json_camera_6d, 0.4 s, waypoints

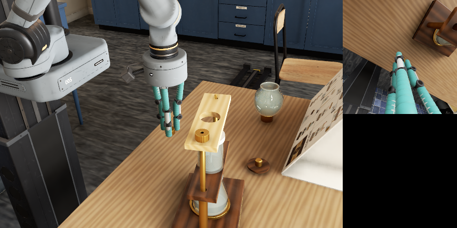R -5 33 915, 6 85 52, 80 27 -53, 22. Camera 638, -6 -85 -52
{"arm": {"position": [-0.005, 0.033, 0.915], "rotation": [0.596, -0.450, 0.665, 0.801, 0.273, -0.533], "gripper": 0.022}}

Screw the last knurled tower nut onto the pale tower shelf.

{"arm": {"position": [0.024, -0.055, 0.813], "rotation": [0.151, -0.518, 0.842, 0.987, 0.035, -0.155], "gripper": 0.014}}
